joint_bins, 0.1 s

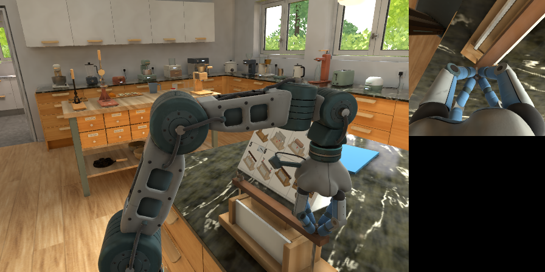R joints 63 47 15 81 1 84 -13, 2 -517 172, 0 0 -100, -13 -99 0, 16, tips 0 -17 157, 17 0 157, 0 18 157, -17 0 157. Torso joints 585. Base. Camera -320 -61 553, 83 -46 -32, -50 -87 -3

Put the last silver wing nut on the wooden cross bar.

128 128 128 128 128 128 128 36 128 126 128 129 128 128 128 130 128 127 128 128 128 128 128 128
